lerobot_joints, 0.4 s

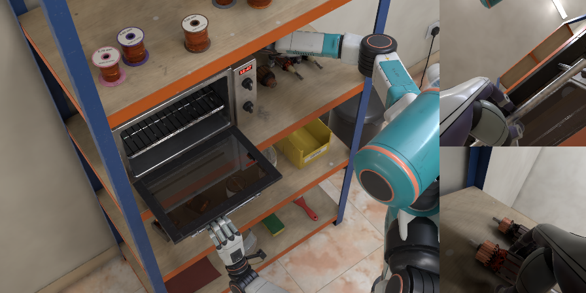R joints 40 74 -39 76 43 -103 132, 400 -682 21, 16 -13 -98, -70 -71 -2, 56, tips 15 12 122, 21 83 123, 4 83 123, -12 84 120, -28 85 106. L joints 22 -4 -35 46 1 83 14, 498 -93 -11, 66 -68 33, 23 -23 -94, 9, tips 15 -35 122, 21 -59 122, 4 -60 123, -12 -60 119, -27 -62 108. Torso joints 455. Camera 256 667 1372, 16 -58 -80, -98 -19 -6
{"right_j1.pos": 40.4, "right_j2.pos": 74.1, "right_j3.pos": -39.4, "right_j4.pos": 76.1, "right_j5.pos": 43.4, "right_j6.pos": -102.7, "right_j7.pos": 131.8, "right_grip.pos": 60, "right_thumb_x.pos": 15.2, "right_thumb_y.pos": 12.2, "right_thumb_z.pos": 121.9, "right_index_x.pos": 21.2, "right_index_y.pos": 83.1, "right_index_z.pos": 123.2, "right_middle_x.pos": 4.0, "right_middle_y.pos": 83.3, "right_middle_z.pos": 122.8, "right_ring_x.pos": -12.4, "right_ring_y.pos": 84.0, "right_ring_z.pos": 119.7, "right_little_x.pos": -28.0, "right_little_y.pos": 84.6, "right_little_z.pos": 105.7, "left_j1.pos": 21.6, "left_j2.pos": -3.7, "left_j3.pos": -35.1, "left_j4.pos": 45.9, "left_j5.pos": 0.5, "left_j6.pos": 82.9, "left_j7.pos": 13.7, "left_grip.pos": 10, "left_thumb_x.pos": 14.9, "left_thumb_y.pos": -35.5, "left_thumb_z.pos": 121.9, "left_index_x.pos": 21.2, "left_index_y.pos": -59.5, "left_index_z.pos": 122.2, "left_middle_x.pos": 4.1, "left_middle_y.pos": -59.6, "left_middle_z.pos": 122.9, "left_ring_x.pos": -12.4, "left_ring_y.pos": -60.0, "left_ring_z.pos": 119.5, "left_little_x.pos": -27.3, "left_little_y.pos": -61.9, "left_little_z.pos": 107.7, "t1.pos": 454.9}

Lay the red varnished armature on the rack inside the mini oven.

{"right_j1.pos": 40.1, "right_j2.pos": 73.9, "right_j3.pos": -39.4, "right_j4.pos": 75.8, "right_j5.pos": 43.3, "right_j6.pos": -102.2, "right_j7.pos": 132.0, "right_grip.pos": 51, "right_thumb_x.pos": 15.2, "right_thumb_y.pos": 17.2, "right_thumb_z.pos": 121.9, "right_index_x.pos": 21.2, "right_index_y.pos": 80.1, "right_index_z.pos": 123.2, "right_middle_x.pos": 4.0, "right_middle_y.pos": 78.3, "right_middle_z.pos": 122.8, "right_ring_x.pos": -12.4, "right_ring_y.pos": 79.9, "right_ring_z.pos": 119.7, "right_little_x.pos": -28.0, "right_little_y.pos": 81.1, "right_little_z.pos": 106.2, "left_j1.pos": 21.7, "left_j2.pos": -3.7, "left_j3.pos": -35.1, "left_j4.pos": 45.9, "left_j5.pos": 0.6, "left_j6.pos": 82.9, "left_j7.pos": 13.7, "left_grip.pos": 10, "left_thumb_x.pos": 14.8, "left_thumb_y.pos": -35.5, "left_thumb_z.pos": 121.9, "left_index_x.pos": 21.2, "left_index_y.pos": -59.4, "left_index_z.pos": 122.2, "left_middle_x.pos": 4.2, "left_middle_y.pos": -59.6, "left_middle_z.pos": 123.3, "left_ring_x.pos": -12.4, "left_ring_y.pos": -60.4, "left_ring_z.pos": 119.8, "left_little_x.pos": -27.4, "left_little_y.pos": -62.4, "left_little_z.pos": 107.7, "t1.pos": 454.9}
